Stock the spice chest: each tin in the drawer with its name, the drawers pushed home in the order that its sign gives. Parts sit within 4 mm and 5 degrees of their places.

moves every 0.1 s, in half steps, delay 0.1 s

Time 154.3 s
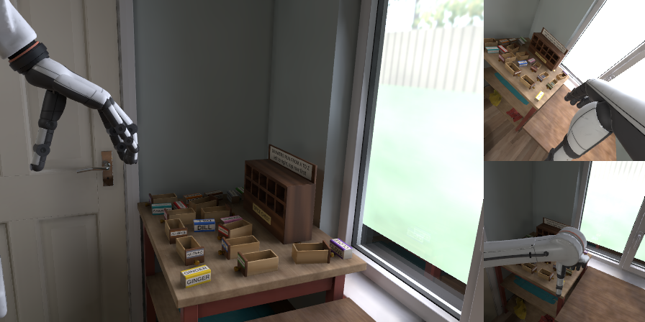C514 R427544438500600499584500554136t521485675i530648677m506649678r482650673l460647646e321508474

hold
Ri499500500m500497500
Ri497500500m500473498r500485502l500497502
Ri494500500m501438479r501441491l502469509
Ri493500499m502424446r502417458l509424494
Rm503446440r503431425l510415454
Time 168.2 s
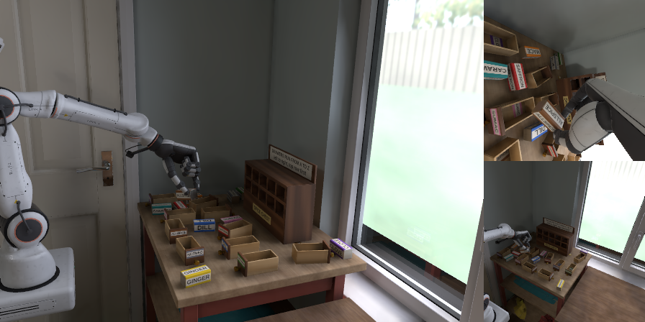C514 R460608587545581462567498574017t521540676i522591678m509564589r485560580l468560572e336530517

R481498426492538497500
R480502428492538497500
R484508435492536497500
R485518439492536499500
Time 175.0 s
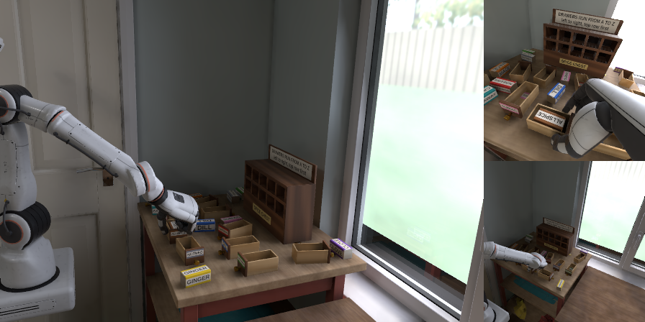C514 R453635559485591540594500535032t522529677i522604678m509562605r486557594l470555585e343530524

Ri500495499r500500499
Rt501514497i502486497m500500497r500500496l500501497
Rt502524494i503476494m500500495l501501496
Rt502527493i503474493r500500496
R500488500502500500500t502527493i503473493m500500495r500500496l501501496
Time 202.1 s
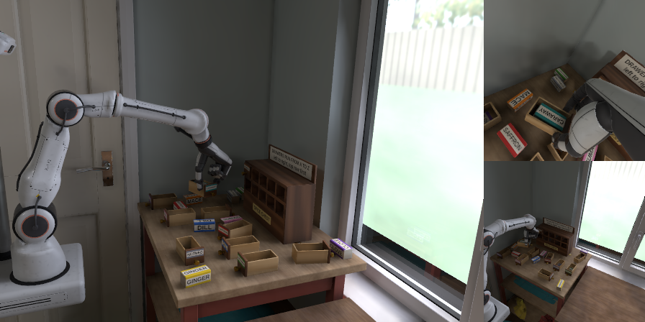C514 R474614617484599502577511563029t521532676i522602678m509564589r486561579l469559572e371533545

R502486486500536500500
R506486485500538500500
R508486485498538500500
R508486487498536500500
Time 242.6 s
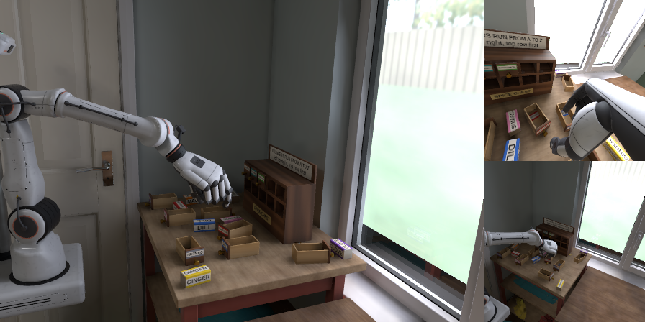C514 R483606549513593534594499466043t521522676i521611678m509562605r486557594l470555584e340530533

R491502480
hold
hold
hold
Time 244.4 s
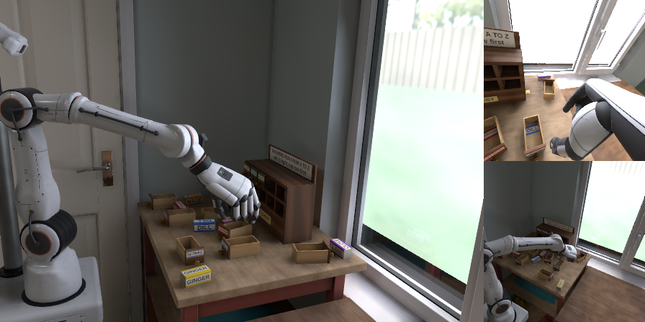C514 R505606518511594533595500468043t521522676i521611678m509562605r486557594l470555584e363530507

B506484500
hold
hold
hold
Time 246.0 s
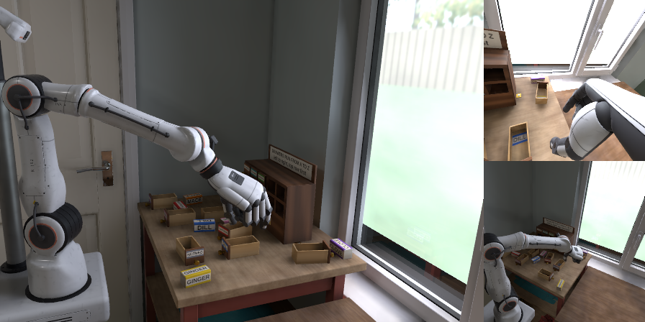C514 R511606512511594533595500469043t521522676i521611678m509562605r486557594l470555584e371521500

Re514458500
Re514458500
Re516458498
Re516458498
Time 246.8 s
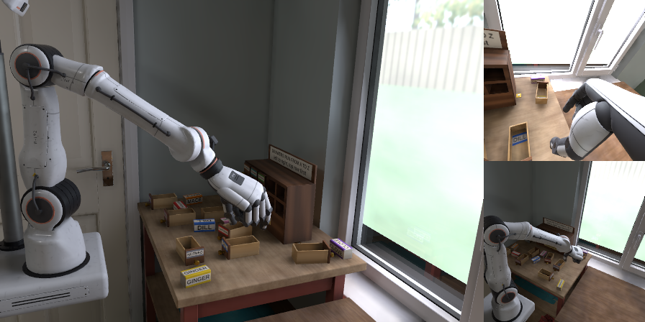C514 R511606512511594533595500469043t521522676i521611678m509562605r486557594l470555584e378503500

Re514472500
R500496498e510478500
Re508482499
R498498500
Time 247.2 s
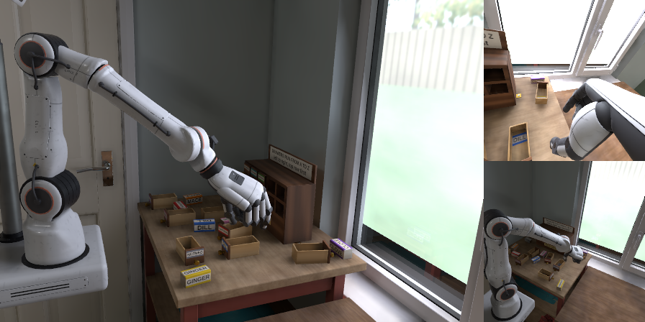C514 R511606512511594533595500468043t521522676i521611678m509562605r486557594l470555584e381496500

Re502492500
hold
hold
hold
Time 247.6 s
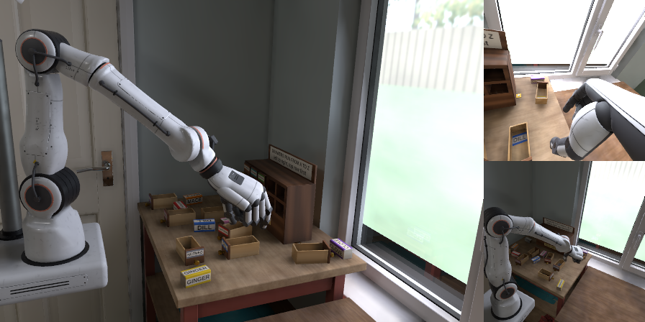C514 R511606512511594533595500468043t521522676i521611678m509562605r486557594l470555584e382494500

hold
R523500506498494500500t500502500i500498500
R551504514496488501500t500508500i500492500
R576510522493484503500t500507500
R591512526492480501500t501507499i501493499m500500499r500500499l500500499
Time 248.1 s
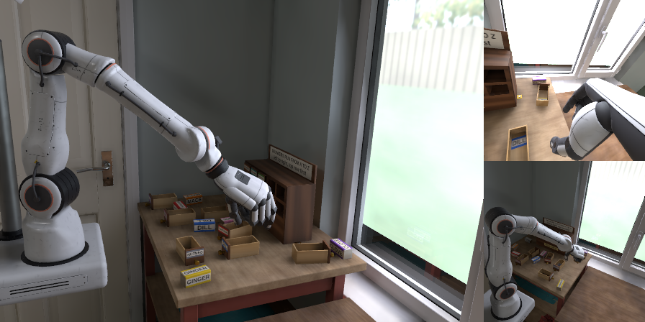C514 R518607514508595531597500474036t521527676i521606678m509562605r486557594l470555584e393496500

R599512529490478500500t500501500i500498500m500500501r500499500l500500501
R601510529490478500500t500503500i500496500m500500501r500500501l500500501
R599510529492478499500r500500501
R598510531492478497500t500504500
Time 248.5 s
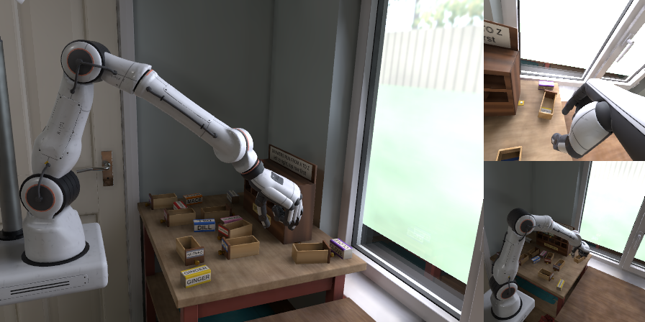C514 R537610519502597525599501489030t521530676i522602678m509561605r486557594l470555585e411501501

R600510531490478497500t500506499i500494499m500500499r500500499l501500499
R600510531490478497500t501516497i501484497m500500496r500500496l501500496
R599512529493478495500t500499500i500499500m500501500r500500499l500500499
R597512531493478495500t501506499i501494499m500500499r500501498l500500499
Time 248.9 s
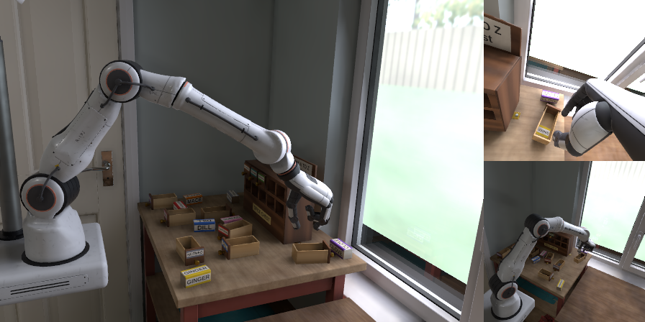C514 R562614526497599517600502509012t522542675i522590676m509561603r486557592l470555583e436516503

R591512528493478495500t500492502i499508502m500500503r500500502l500500502
R583514527493480495500i499506501
R575518523493482493500
R568522520495482493500
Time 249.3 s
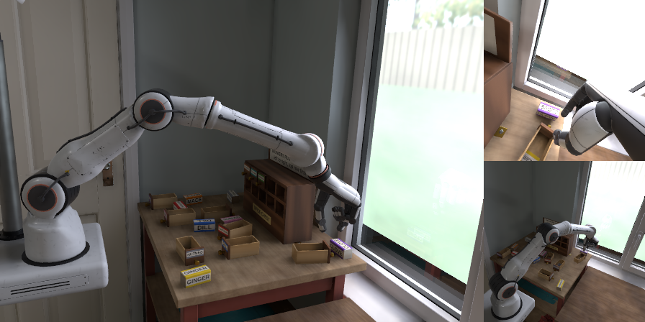C514 R579617531496599510597502523021t522536676i522596678m509561605r486557593l470555584e449530505

R556526517495484493500
R535530511497488495500
R517528509499492496500
R506516503
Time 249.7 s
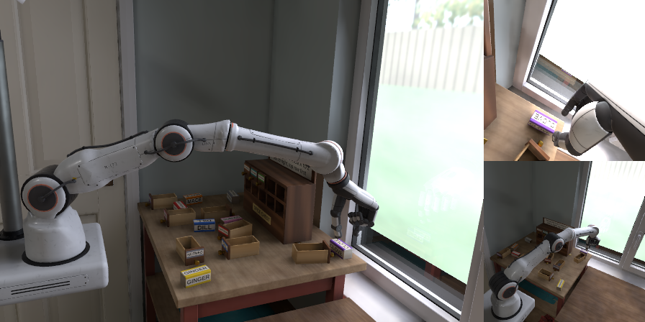C514 R591623535497600505594501535024t522535677i522599678m509562606r486557594l470555585e460549507

hold
hold
hold
hold
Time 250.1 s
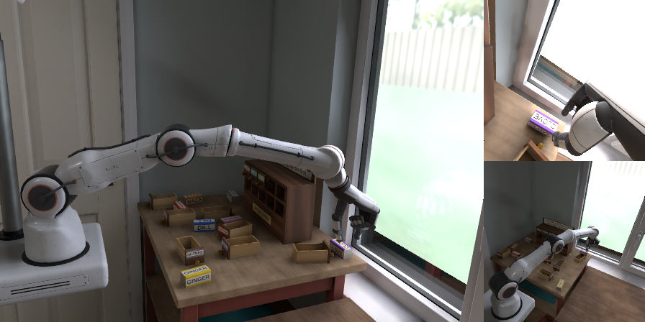C514 R592626535498600505593500536024t522535677i522599678m509562606r486557594l470555585e461551507

hold
R498496500
R496496501
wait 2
R498498500
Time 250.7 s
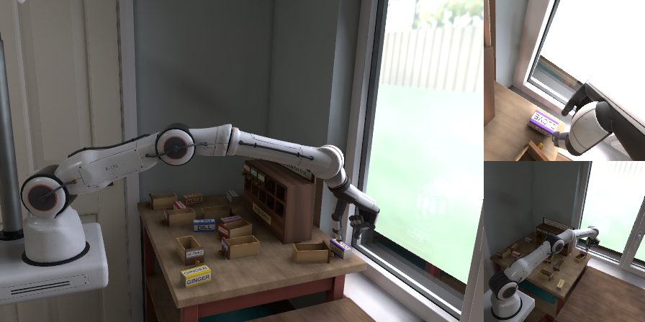C514 R592625535499600505593499536024t522535677i522599678m509562606r486557594l470555585e461550507

hold
R498510500
R498526500498498500500
R498534500
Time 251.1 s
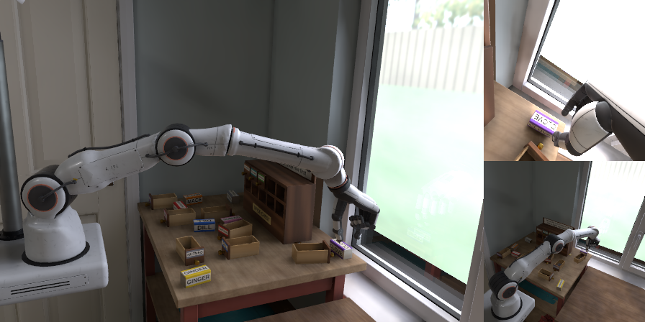C514 R592626535499600505593499536024t522535677i522599678m509562606r486557594l470555585e461551507

R498528500
R498522498
R496524497
R498518500
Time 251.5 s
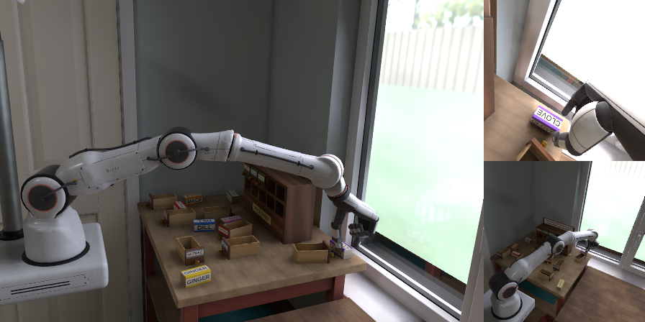C514 R592634535498600504593500537024t522535677i522599678m509562606r486557594l470555585e462554507

hold
hold
hold
Rt500502500i500499500
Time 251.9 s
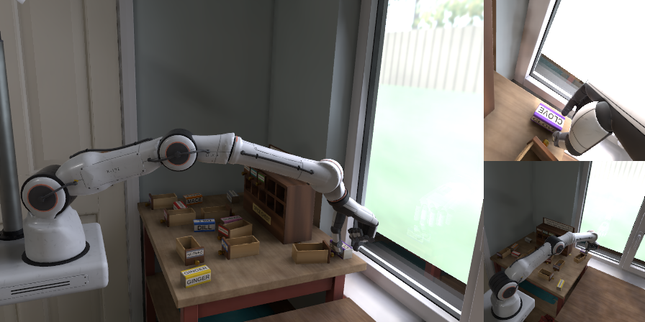C514 R592636535498600504593500537024t522535677i522599678m509562606r486557594l470555585e462554507

Rt500506500i500495500
hold
Rt500505500i500495500
Rt500504500i500495500
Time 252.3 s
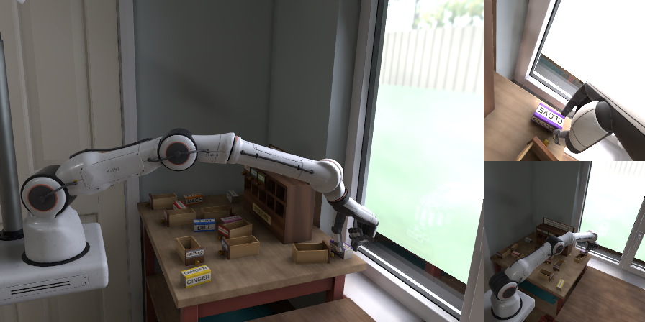C514 R592636535498600504593500537017t522540677i522594678m509561606r486557594l470555585e462554507

Rt500503499i500496499m500500499
Rt500508498i501491498m500500496r500501497l500501497
Rt501514496i502486496m500499495r500500496l501501496
R496496499m500500495r500500496
R496478499500496500500t501515496i502485496m500500495r500500496l501501496
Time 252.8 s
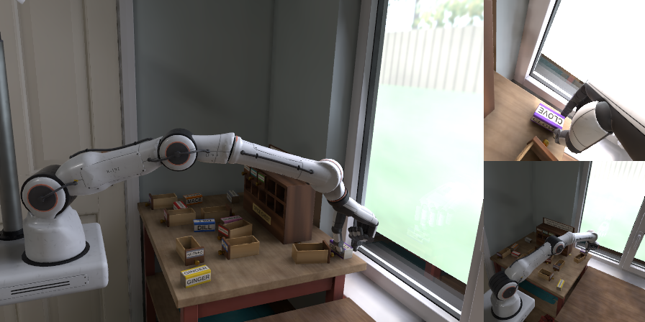C514 R592636535498600504593500537015t522541676i522593678m509561601r486557590l470556581e462554507

R498450500498492498500m500500495r500500496
R498420502496488497500m500500496r500501496l501501497
R496400501496486499500m500500496r500501496l500501497
R491390503496484499500m500500496r499501496l500501497
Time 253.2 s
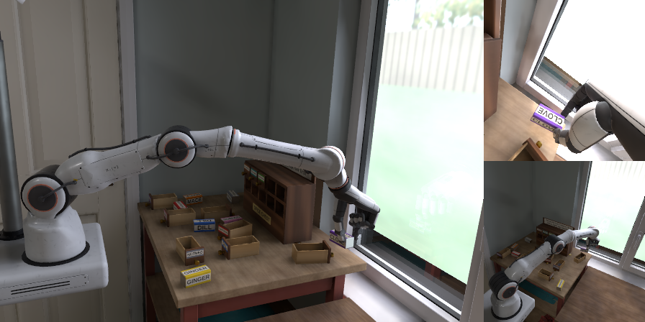C514 R592623535500600502590499543015t522541676i522593678m509561596r486558586l470557577e461552507

R483390504496482497500m500500496r499501496l500501497
R471392508494482497500m500501497r499501497l500501497
R458394512496482497500
R443406518496484499500m500502498r500502498
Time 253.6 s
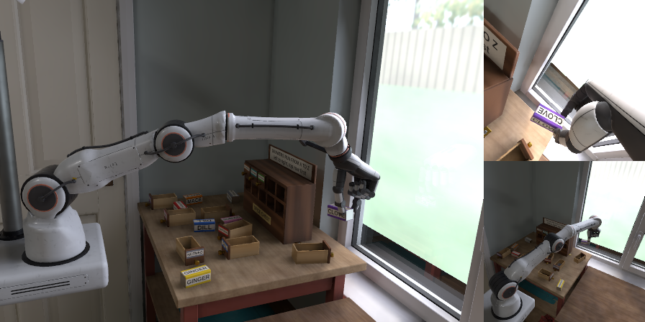C514 R587597537503600498583499556015t522541676i522593678m509562591r486559581l469559573e458544507

R435418518496486499500
R426428521496486499500
R416434522498488500500
R407442524498490500500
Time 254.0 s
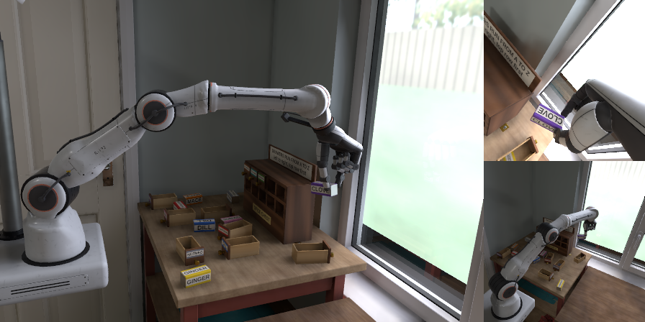C514 R574583540505600496577499563016t522541676i522593678m509564589r486560580l469559573e448529507

R403450526498490502500
R399454529498490502500
R399456527498490502500
R397458527498490502500
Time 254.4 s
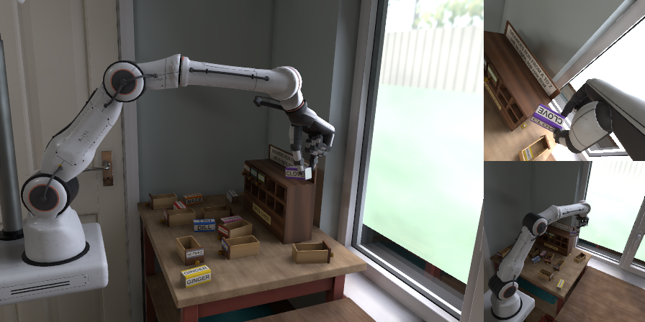C514 R551571547507600495572499569016t522541676i522593678m509564589r486560580l469559573e424507507

R399460527498492502500
R399458529498492500500
R400456531500490502500
R402456534500490502500
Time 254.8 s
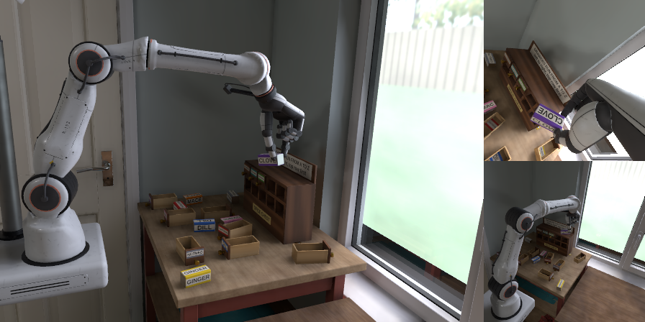C514 R532563552509599494568499573016t522541676i522593678m509564589r486560580l469559573e409500506

R406456536498490502500
R405454540498490502500
R411452543498490500500
R412450547498490500500
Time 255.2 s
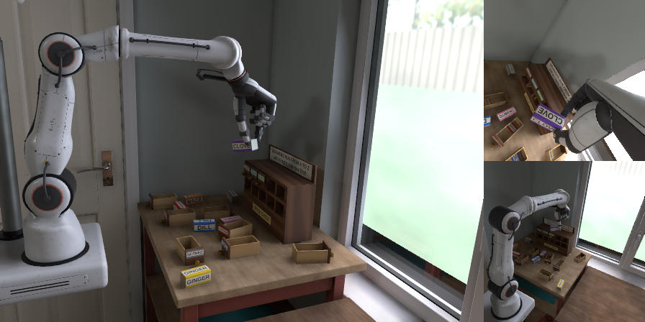C514 R512553560511599493562499578016t522541676i522593678m509564589r486560580l469559573e392496504

R413446552498488500500
R419446555498488502500
R425446557498488500500
R428446562500488500500
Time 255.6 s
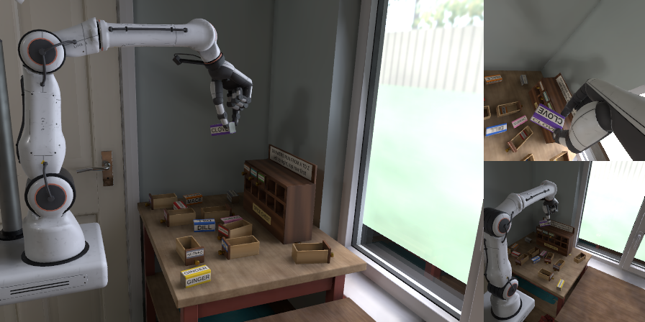C514 R492540573514599492554499584016t522541676i522593678m509564589r486560580l469559573e379494501

R432444565500488500500
R431448568498486500500
R428456572498484498500
R428480572499482496500
